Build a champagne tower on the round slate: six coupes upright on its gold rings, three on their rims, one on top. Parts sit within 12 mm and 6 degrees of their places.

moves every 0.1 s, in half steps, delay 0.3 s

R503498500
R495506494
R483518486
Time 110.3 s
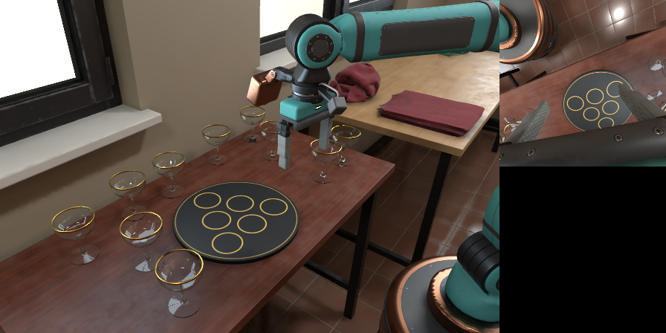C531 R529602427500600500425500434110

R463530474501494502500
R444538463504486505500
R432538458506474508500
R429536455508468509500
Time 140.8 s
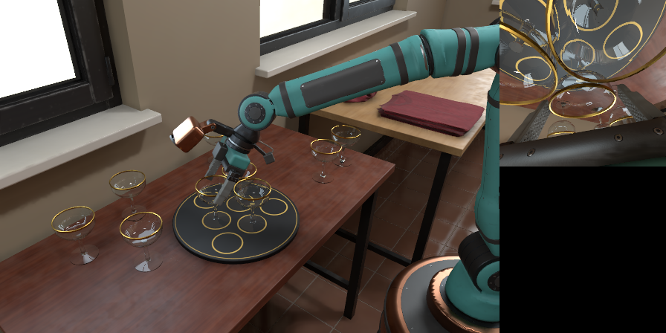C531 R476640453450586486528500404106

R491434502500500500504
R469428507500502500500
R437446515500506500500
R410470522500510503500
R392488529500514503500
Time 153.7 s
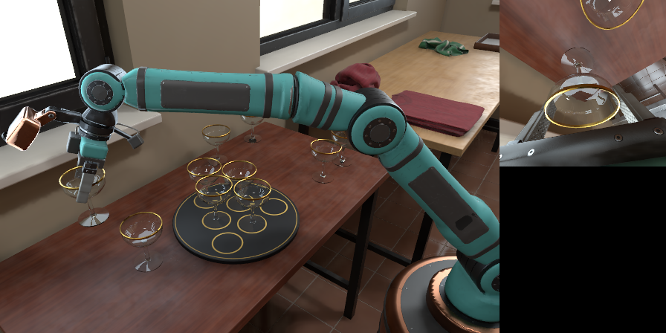C531 R413616425463591482544500410091

R629484490499460498500
R629498490499458498500
R627516491499458498500
R624528494500460500500
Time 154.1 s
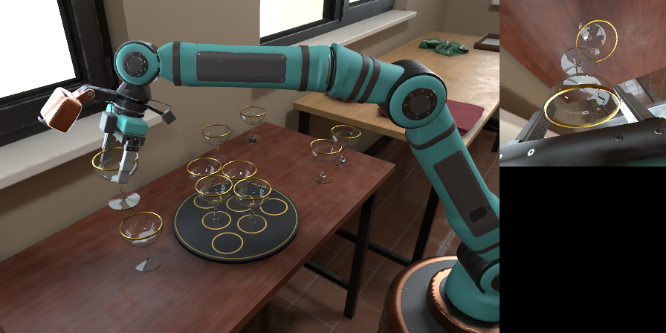C531 R434608425468591474564501423091

R621542496500462500500
R617554500502462499500
R610566508500464497500
R601572513500468497500
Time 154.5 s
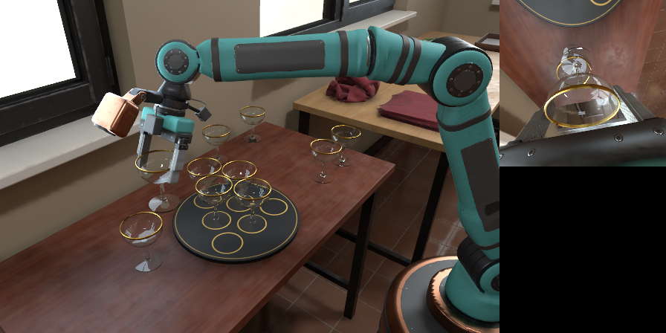C531 R454611423475591467580500440091

R586572517499476498500
R572566518500482500500
R552554516
R537540514502494499500
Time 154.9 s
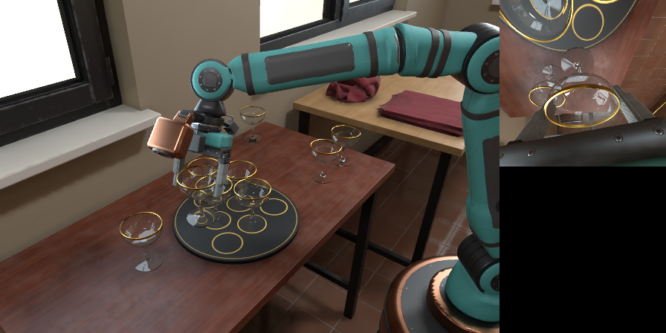C531 R474622424483591463592500460091

R519520508
hold
hold
R503496500
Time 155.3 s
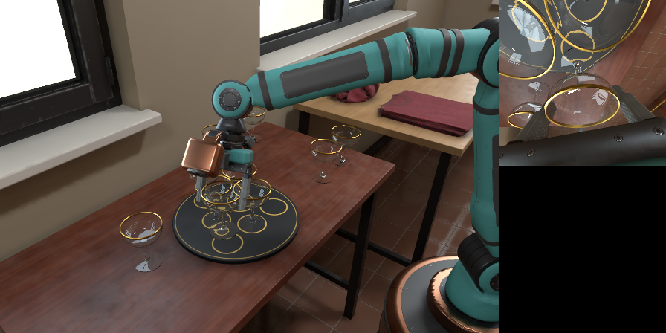C531 R485634428487591461595500468091

hold
R503500500
R503514500
R503530503
R503538503
R501536502
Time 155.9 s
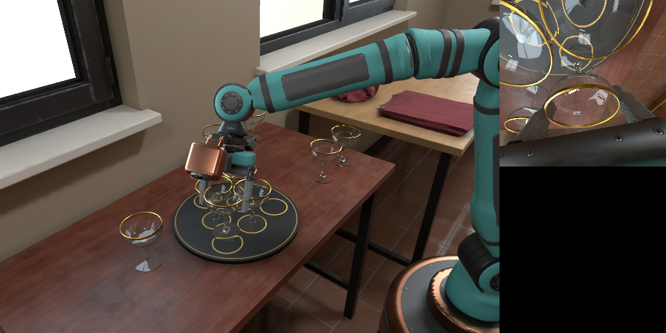C531 R485635428487591461595500468091

R503526500
R504516499
R503506500
hold
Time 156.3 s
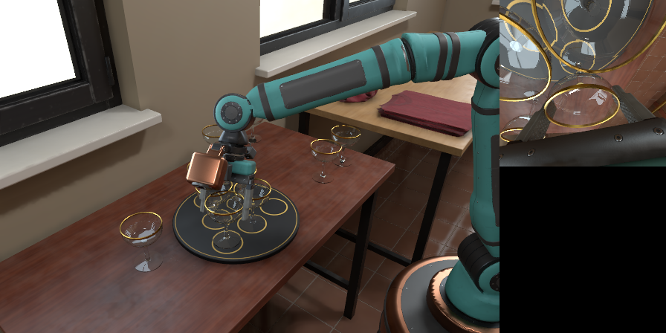C531 R485642428487591461595500468091

hold
R502498499500500500515
hold
hold
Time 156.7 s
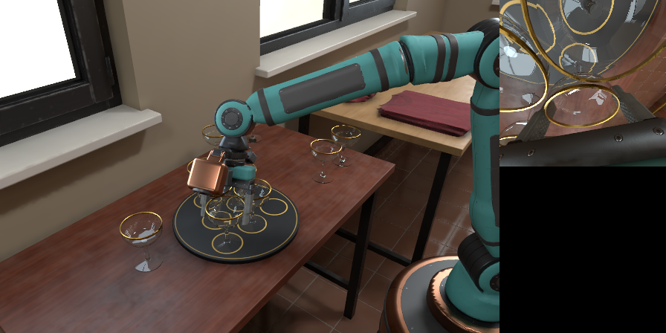C531 R485644428487591461595500468091

hold
R503482500
R503456500
R508436504501500502504
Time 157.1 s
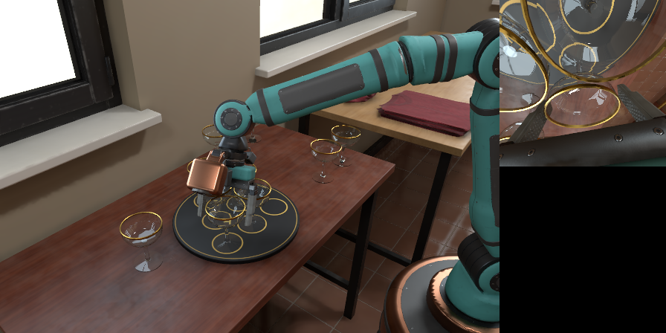C531 R485644428487591461595500468106

R515430509
R529434523500504500500
R548440543500510500500
R569456565500518500500
